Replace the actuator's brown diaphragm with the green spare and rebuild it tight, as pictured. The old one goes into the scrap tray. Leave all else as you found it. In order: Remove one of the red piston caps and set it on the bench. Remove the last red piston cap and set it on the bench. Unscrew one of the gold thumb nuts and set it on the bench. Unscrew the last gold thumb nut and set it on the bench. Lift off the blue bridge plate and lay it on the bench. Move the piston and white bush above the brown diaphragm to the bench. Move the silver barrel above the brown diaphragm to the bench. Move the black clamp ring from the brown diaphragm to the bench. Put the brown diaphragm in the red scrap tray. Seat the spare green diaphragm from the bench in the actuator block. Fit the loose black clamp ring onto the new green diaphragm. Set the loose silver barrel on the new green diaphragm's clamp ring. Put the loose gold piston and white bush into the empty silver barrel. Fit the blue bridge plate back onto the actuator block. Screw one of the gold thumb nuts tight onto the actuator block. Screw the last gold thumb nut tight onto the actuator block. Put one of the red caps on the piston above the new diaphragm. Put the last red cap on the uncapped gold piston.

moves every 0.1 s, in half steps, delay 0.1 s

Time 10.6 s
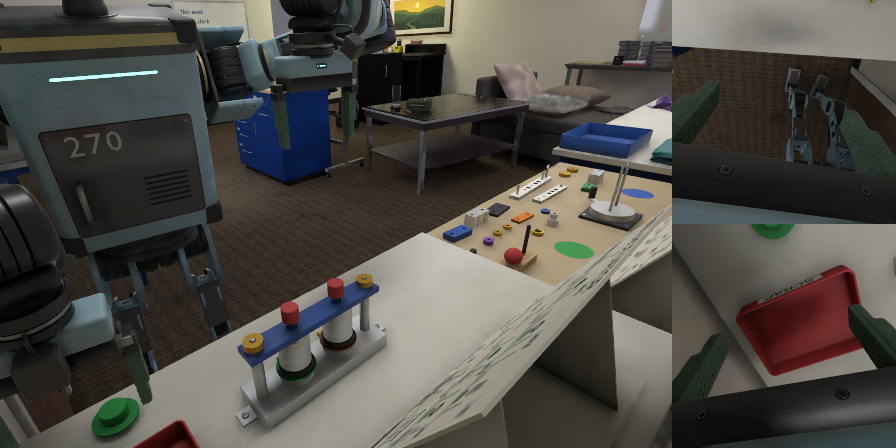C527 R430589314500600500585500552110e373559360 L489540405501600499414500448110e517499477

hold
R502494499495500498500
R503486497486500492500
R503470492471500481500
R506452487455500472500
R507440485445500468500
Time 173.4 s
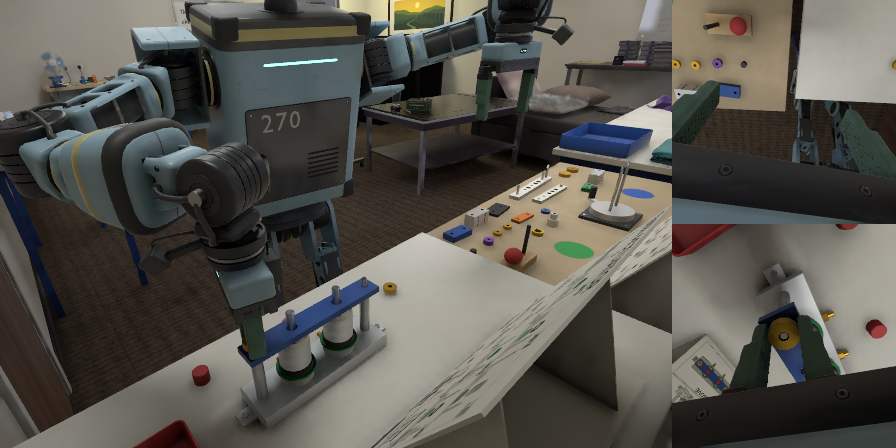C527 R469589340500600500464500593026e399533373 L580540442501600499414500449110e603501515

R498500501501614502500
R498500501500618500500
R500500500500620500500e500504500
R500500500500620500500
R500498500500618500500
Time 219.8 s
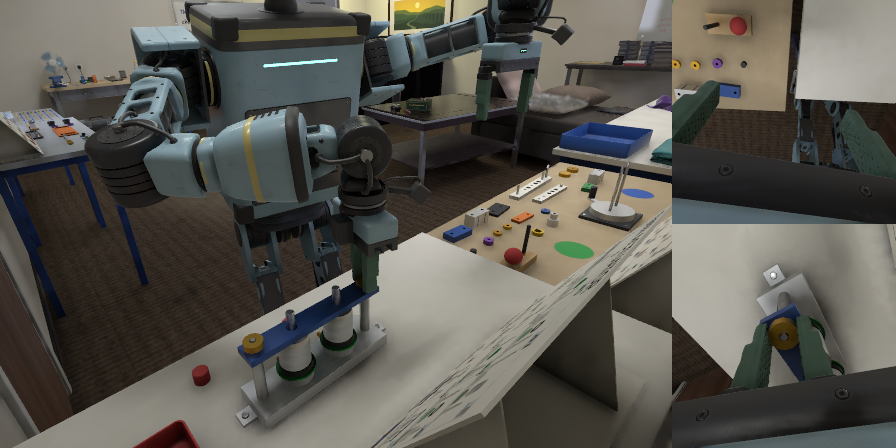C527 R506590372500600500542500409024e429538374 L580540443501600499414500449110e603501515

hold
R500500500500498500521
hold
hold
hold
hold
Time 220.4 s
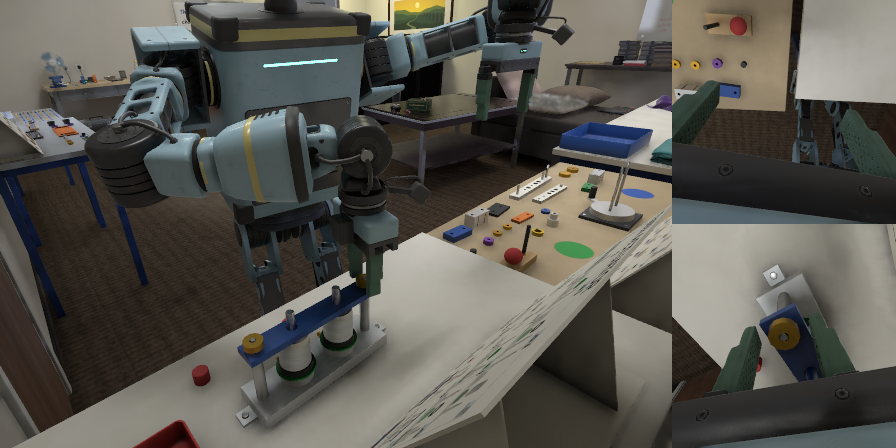C527 R507590372500600500543500410045e429538374 L580540442501600499414500449110e603501515

hold
R500482500
R500468500500498500500
R498466501500494500500 L500500500
R494474500501486502500
R488478502500462500500
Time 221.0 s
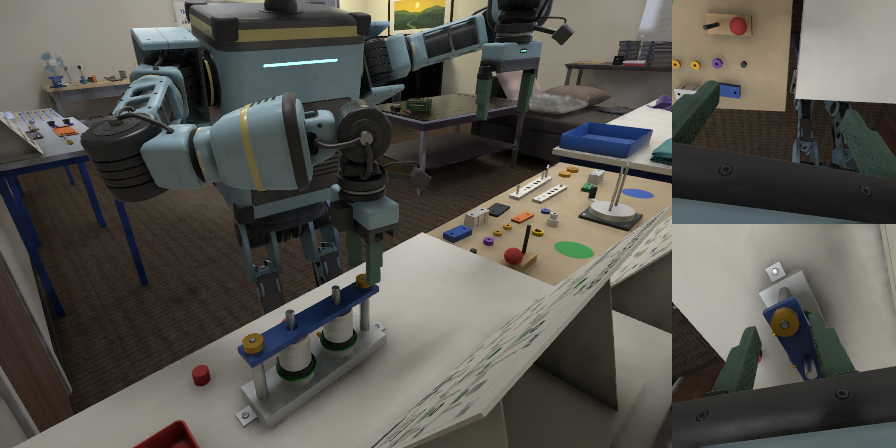C527 R506584372500600500546500411045e429536374 L580540443501600499414500449110e603501515

R478480504500438500500
R470486505500424500500e469484492
R464494505500416500500e463486493
R460500509500412500500e462494495
R462502506500412500500e463496497
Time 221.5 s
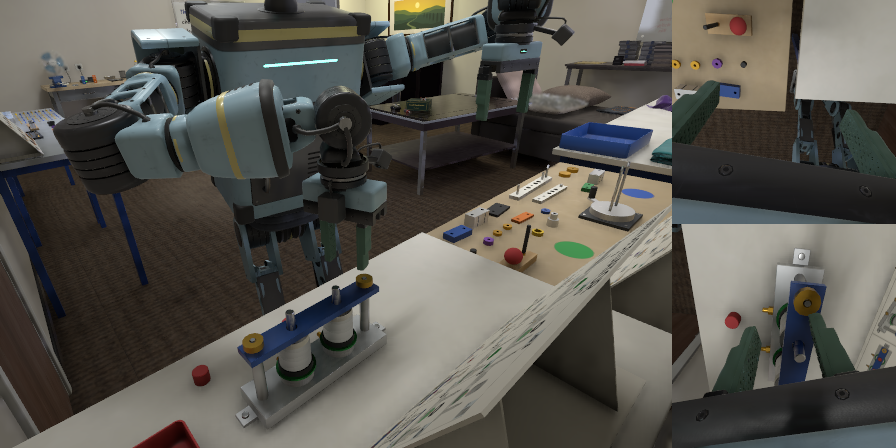C527 R499580373500600500590500457045e422532372 L580541442500600499414500449110e603501515

R464508505500414500500e463498497
R466514507500414500500e465500498
R468520506501412502500
R470524505500412500500
R472530504500412500500
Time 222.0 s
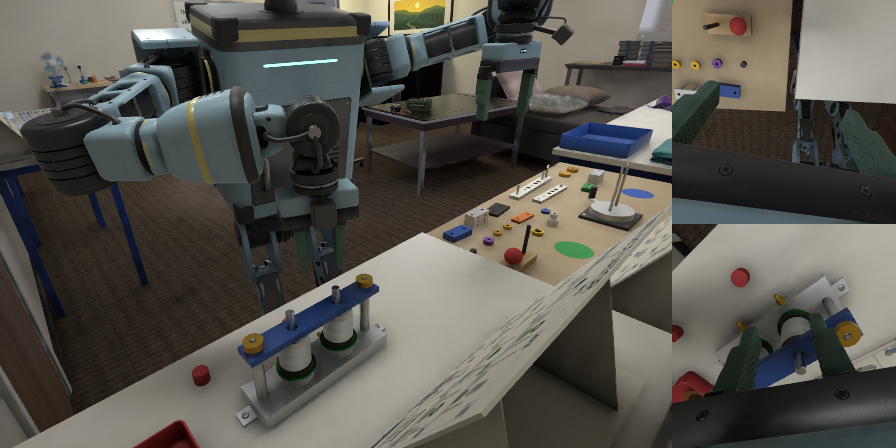C527 R490583374500600500595500530045e413532372 L580540442501600499414500449110e603501515

R474530504500412500500
R476532505500412500500e477502502
R476534505500414500500
R478532504500414500500
R476534505500412500500
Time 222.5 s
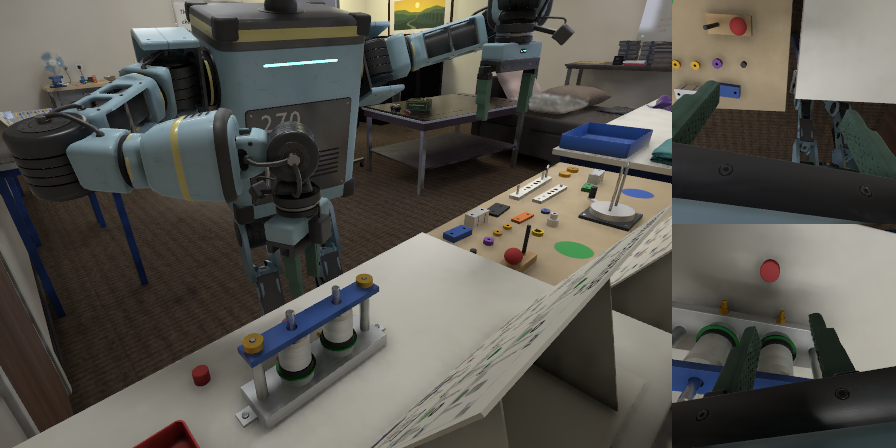C527 R482592376500600500535500594045e405534372 L580540442501600499414500449110e603501515

R478534504500412500500
R477534502500414500500
R478532504500414500500e484500502
R478530504500420500500e484496502
R484522502500438500500
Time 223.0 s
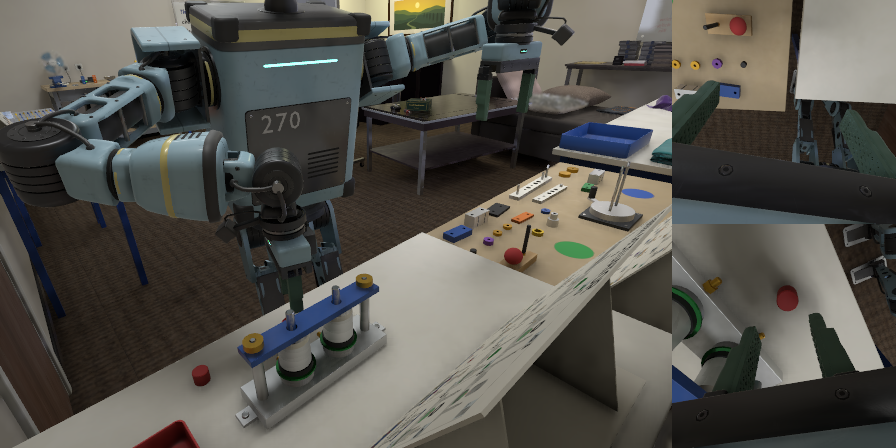C527 R476602377500600500455500589045e400536373 L580541442501600499414500449110e603501515

R490516502500460500500
R494510502500480500500
hold
hold
R500512500
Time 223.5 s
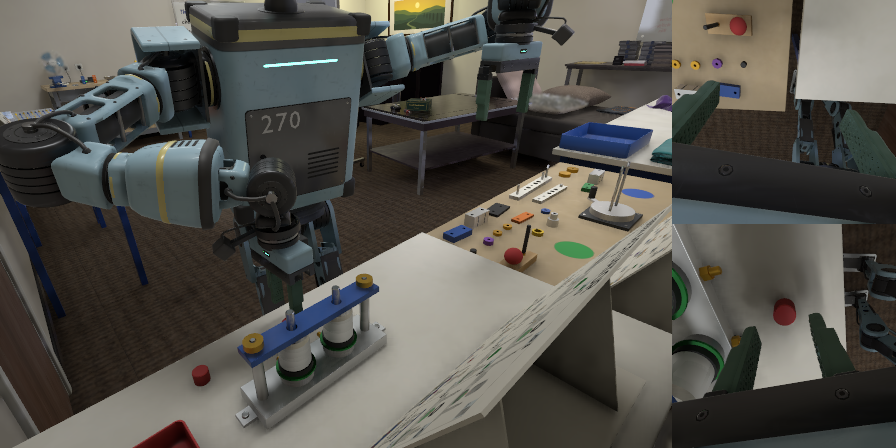C527 R474605377500600500433500575045e398536374 L580540442501600499414500449110e603501515

R500526500
R500540500
R499546498498500501500
R500538500
R500524500
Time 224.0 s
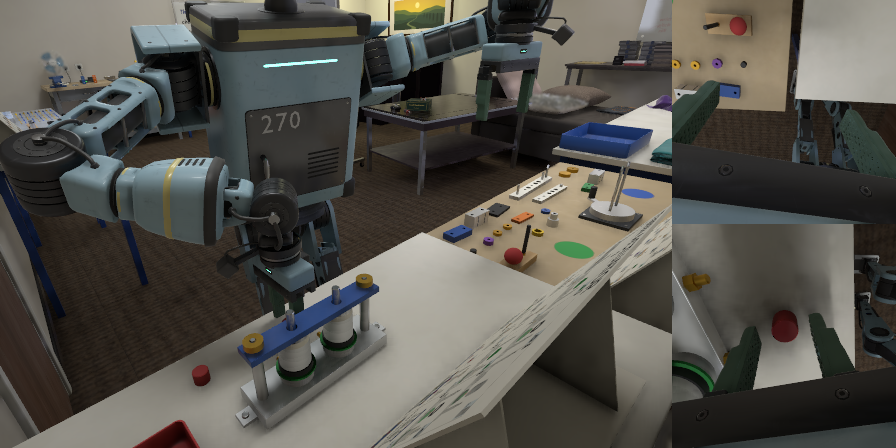C527 R474613377500600500434500575045e399540375 L580541442501600499414500449110e603501515

R500512500
hold
R500500500
R500500500500500500460
R500500500500500500460
R500500500500500500460
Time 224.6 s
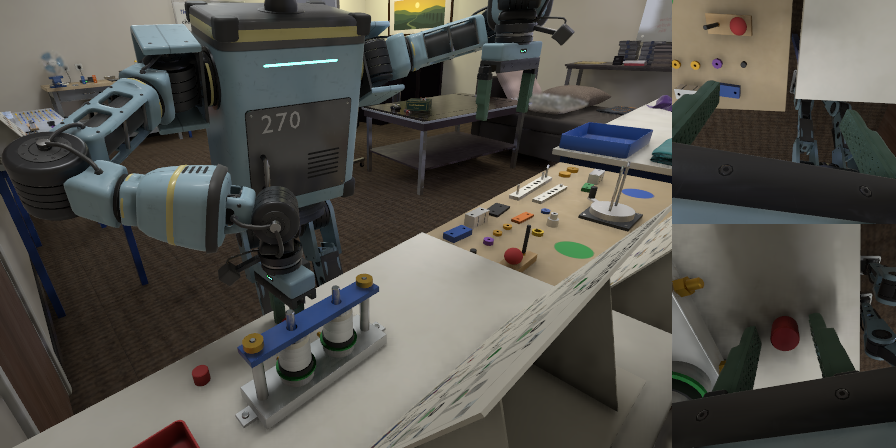C527 R474616377500600500434500575045e399542375 L580540442501600499414500449110e603501515

R500500500500500500472
hold
hold
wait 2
R500482500
R502462499
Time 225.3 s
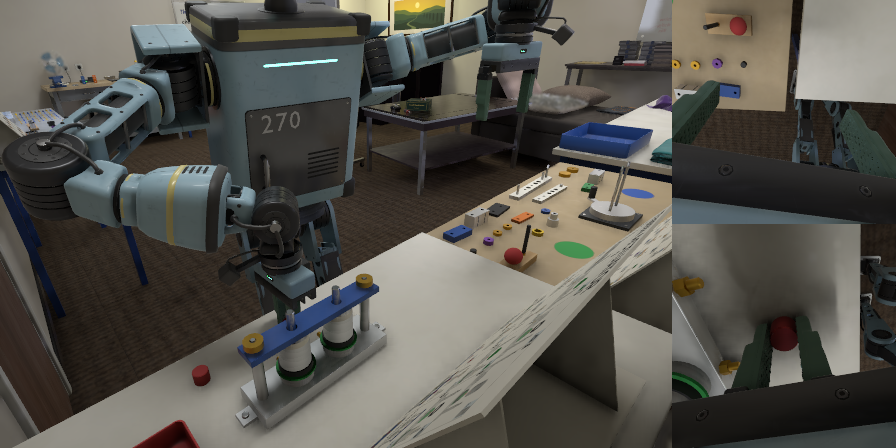C527 R474616377500600500434500575023e399542375 L580541442501600499414500449110e603501515

R514438492
R528422485
R543406477e536454486
R549402473500502500500e544450485
R551404472e547454488
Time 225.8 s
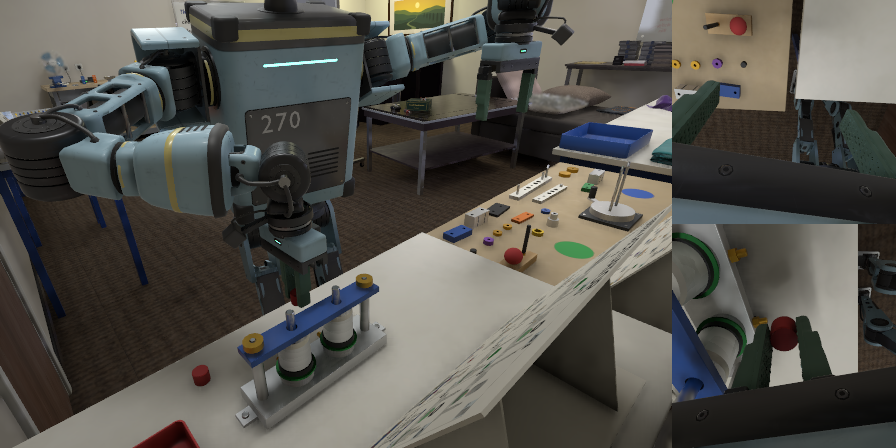C527 R481595373500600499434500575023e403534373 L580540442501600499414500449110e603501515

R548418475
R549442473
R549470473
R546490476
R537496479
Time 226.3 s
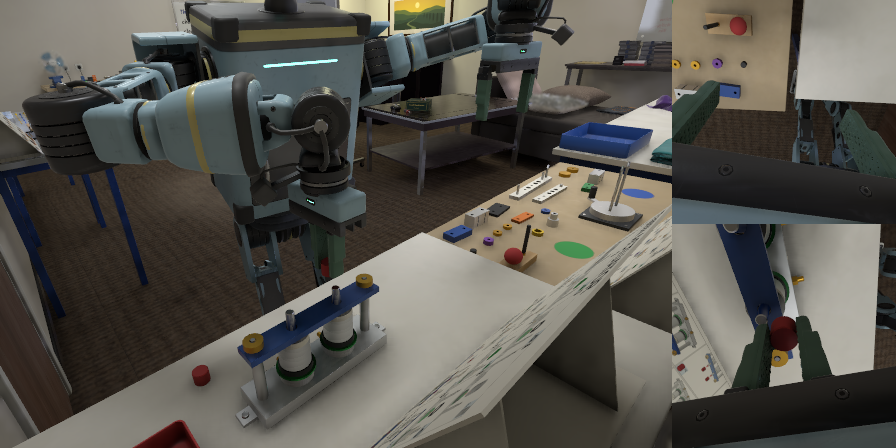C527 R495579366500600500434500575023e416526371 L580541442501600499414500449110e603501515

R519500488
R505500496
hold
hold
hold
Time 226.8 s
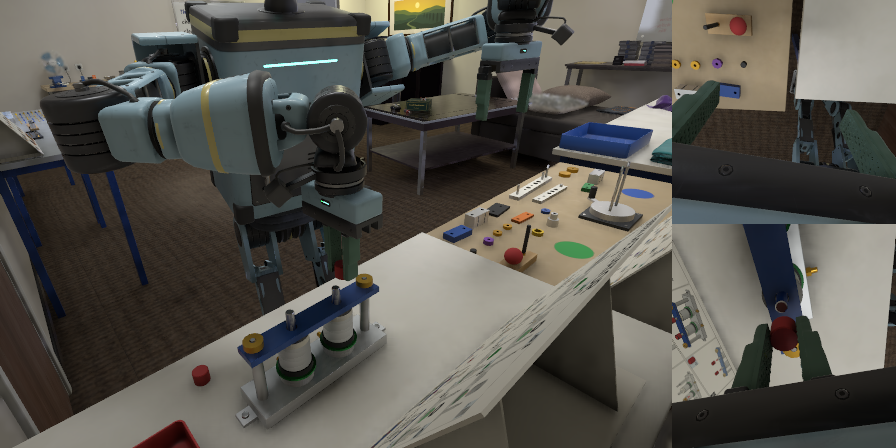C527 R498579364500600499434500575023e421525371 L580540442501600499414500449110e603501515

R497502499
R494502496
R493502492502500499500
R493502492
R491504493
R492504495
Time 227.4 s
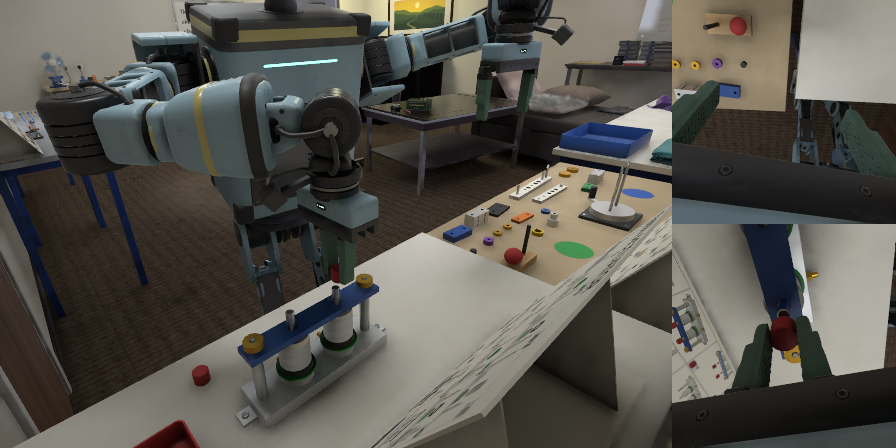C527 R497580363500600500434500575023e420526371 L580540442501600499414500449110e603501515

R494506496
R497508497
R497510499
R500510500
R500512500
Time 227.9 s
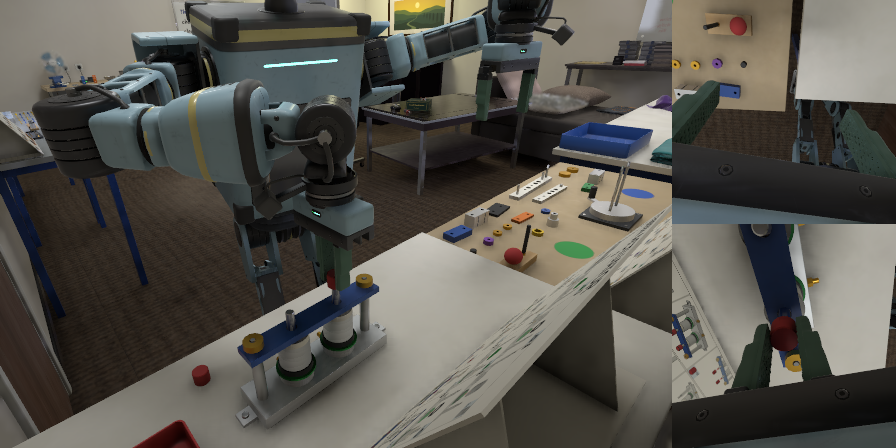C527 R495582362500600500434500575023e418527371 L580540442501600499414500449110e603501515

R500512500
R500512500
R500510500
R500510500
R500512500
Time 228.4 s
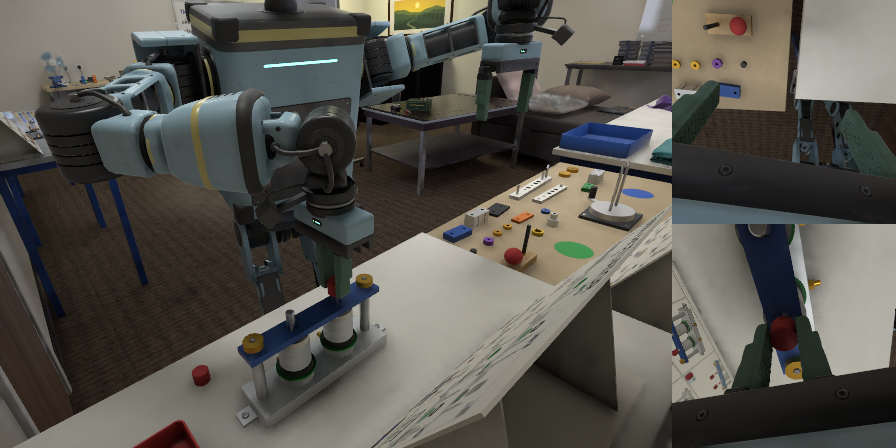C527 R495585362500600500434500575023e418528371 L580540442501600499414500449110e603501515

R500512500
R500514500
R500518500
R500520500
R500524500
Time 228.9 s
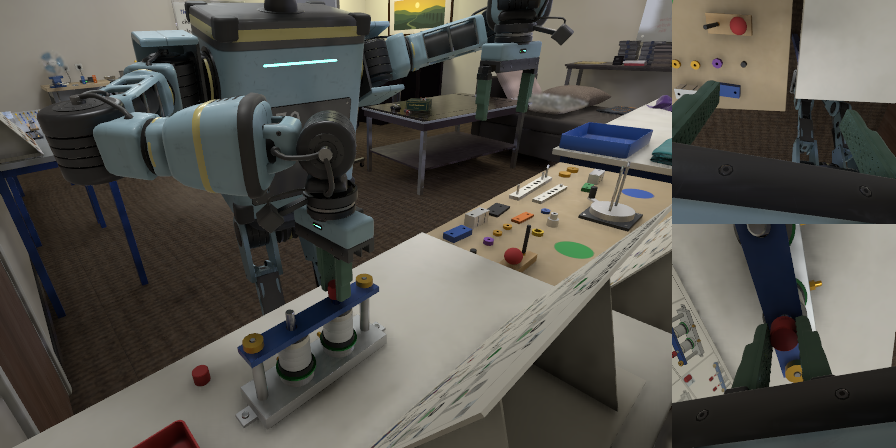C527 R496586362500600500434500575023e419529371 L580540443501600499414500449110e603501515

R500526500
R499502498
hold
L501498497
hold
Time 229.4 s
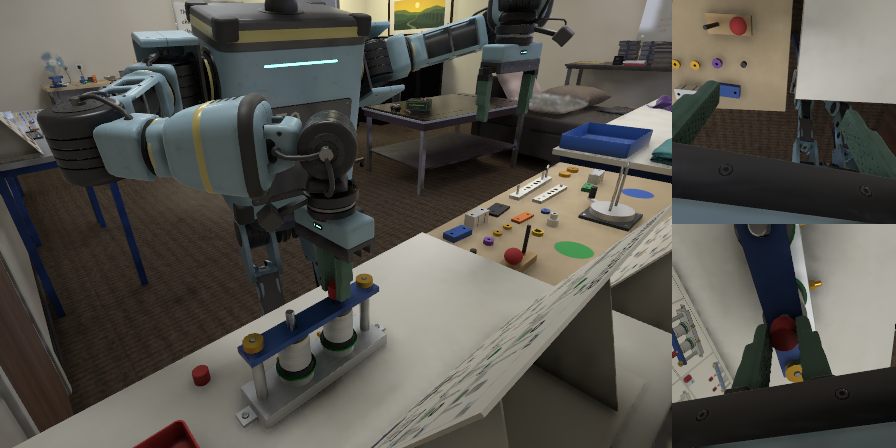C527 R496586362500600501434499575023e419529371 L580541442500600499414500449110e604501515

R500504500
hold
R500504500500500500522
hold
hold
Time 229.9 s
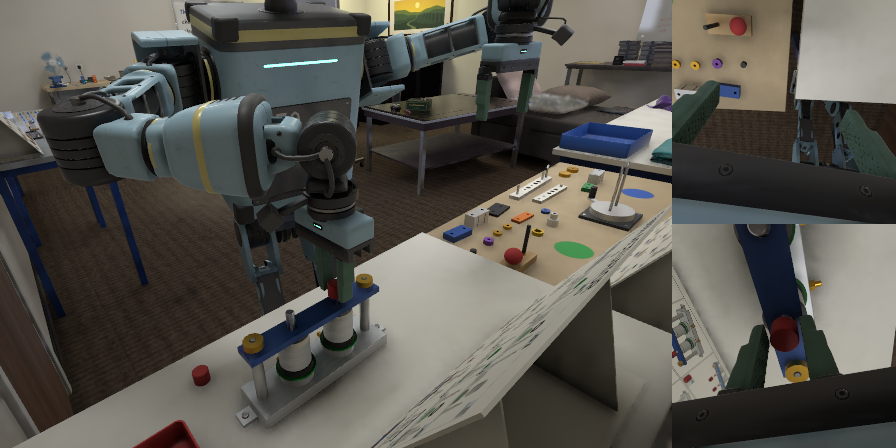C527 R496586362500600500434500575030e419529371 L580541442501600499414500449110e603501515

R500498500
hold
hold
hold
R498484501
R496468500
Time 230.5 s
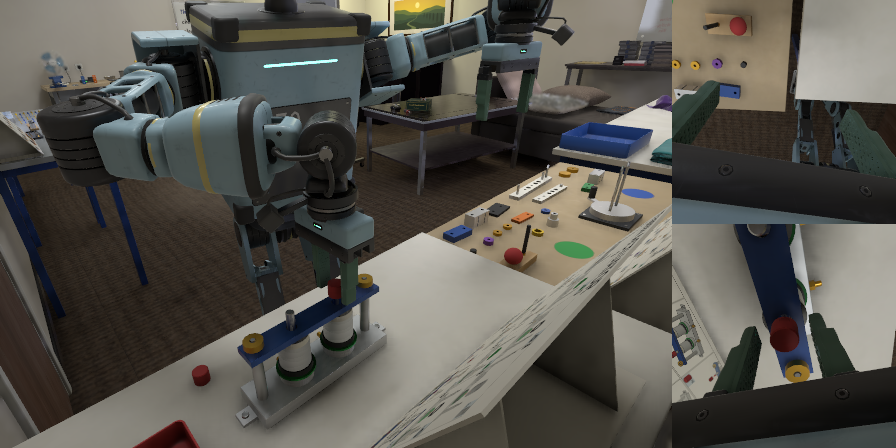C527 R496586362500600500434500575045e418529371 L580541442501600499414500449110e603501515

R479464495
R457474493
R423490484
R400506480
R392524479e401502514
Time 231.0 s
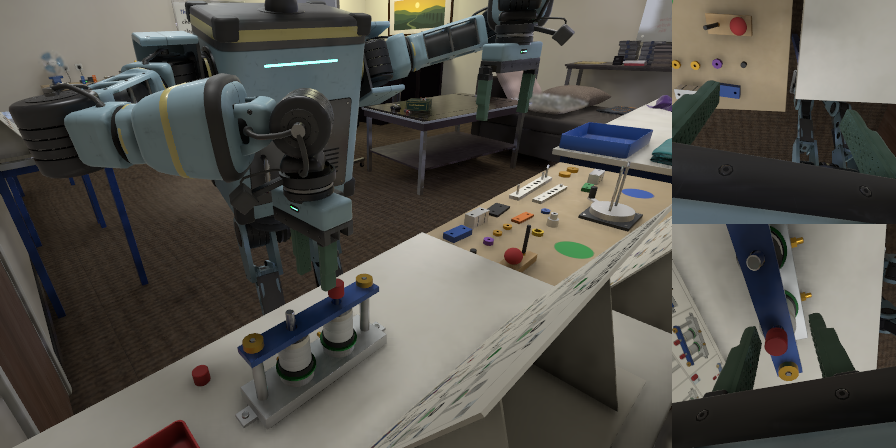C527 R489579361500600500434500575045e409526371 L580541442500600499414500449110e603501515

R394540480e405506519
R401560482e415516524
R408578484e425524527
R414578482e433520528
R419576484e444518528
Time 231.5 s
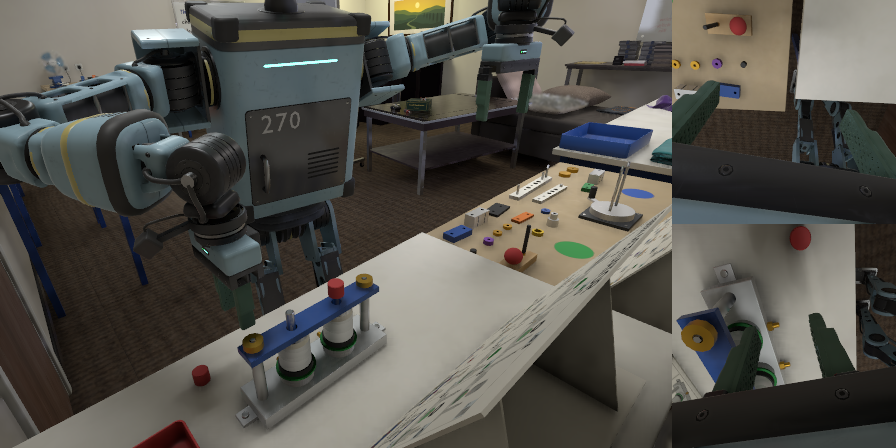C527 R458592355500600500434500575045e384530377 L580541442501600499414500449110e603501515

R437556487
R461534493
R482518498
hold
R502500499
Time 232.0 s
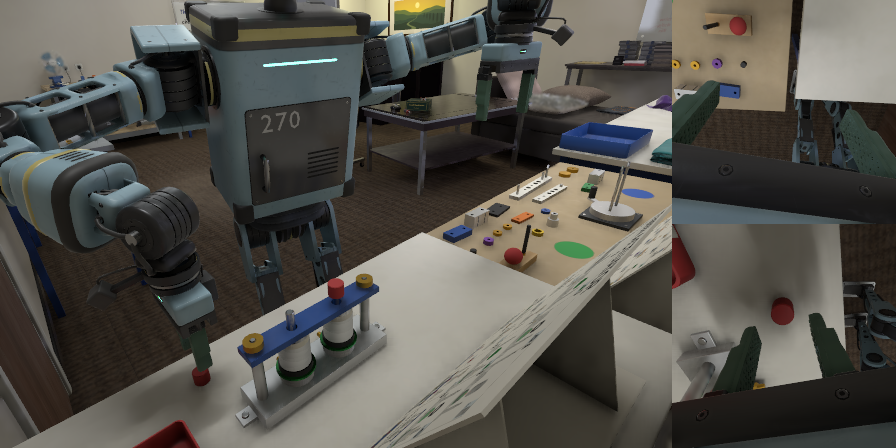C527 R444605352500600500434500575045e374533382 L580541442501600499414500449110e603501515

hold
R500502500500502500500
R500512500
R501524497
R501538497
